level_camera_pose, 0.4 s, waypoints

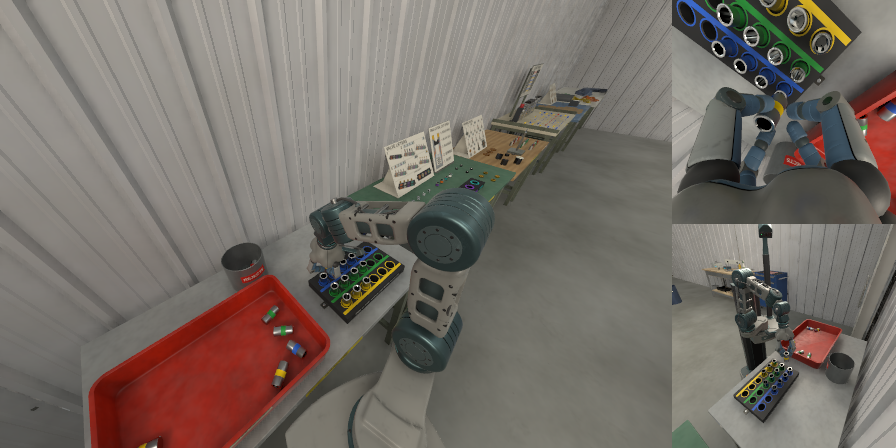R -31 585 502, -5 96 27, -84 11 -54, 30, tips 0 -30 157, 18 0 152, 0 19 153, -31 0 157. Base. Camera 1562, 0 63 78, 100 0 0
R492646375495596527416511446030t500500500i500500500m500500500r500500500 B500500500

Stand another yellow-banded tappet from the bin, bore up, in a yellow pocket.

R529654382487596525439512422015t500508498r512500496
